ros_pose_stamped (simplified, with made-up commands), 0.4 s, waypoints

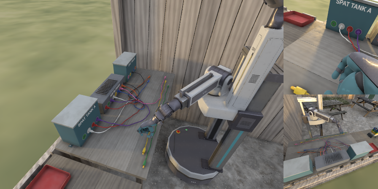R 500 451 69, -2 41 -91, 99 -8 -6, 11, tips 17 27 104, 17 69 105, 6 36 86, -8 32 78, -18 32 70. Base. Camera 410 1046 902, 15 -77 -62, -98 -21 2
pose: {position: {x: 0.4999, y: 0.4508, z: 0.0687}, orientation: {x: -0.724, y: -0.658, z: -0.130, w: 0.162}}
gripper: {position: 0.0105}
thumb: {thumb_x: 0.0174, thumb_y: 0.0270, thumb_z: 0.1043}
index: {index_x: 0.0174, index_y: 0.0690, index_z: 0.1048}
middle: {middle_x: 0.0059, middle_y: 0.0359, middle_z: 0.0861}
ring: {ring_x: -0.0085, ring_y: 0.0315, ring_z: 0.0785}
little: {little_x: -0.0182, little_y: 0.0321, little_z: 0.0704}
base: {forward: 0.0000, left: 0.0000, turn_left: 0.000}

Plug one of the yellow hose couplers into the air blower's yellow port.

pose: {position: {x: 0.4895, y: 0.4833, z: 0.0389}, orientation: {x: -0.710, y: -0.670, z: -0.116, w: 0.181}}
index: {index_x: 0.0175, index_y: 0.0693, index_z: 0.1049}
middle: {middle_x: 0.0058, middle_y: 0.0362, middle_z: 0.0865}
ring: {ring_x: -0.0082, ring_y: 0.0308, ring_z: 0.0779}
little: {little_x: -0.0178, little_y: 0.0328, little_z: 0.0710}
